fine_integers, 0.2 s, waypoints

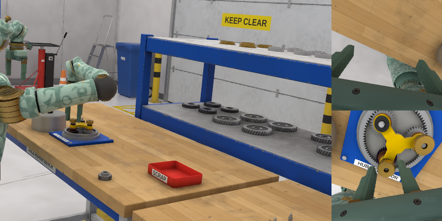R 471 -140 89, -1 1 -100, 40 -92 -1, 38. L 510 337 198, 0 1 -100, 0 -100 -1, 110. Base. Camera -782 -1636 537, 76 62 -19, 64 -76 9
47114,-14009,8933,-30645,-6426,68,3816,51031,33745,19797,-31361,-5,54,11000,0,0,0

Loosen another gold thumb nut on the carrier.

47114,-13958,8865,-31294,1567,119,3816,51042,33750,19787,-31361,-5,56,11000,1,-3,-3
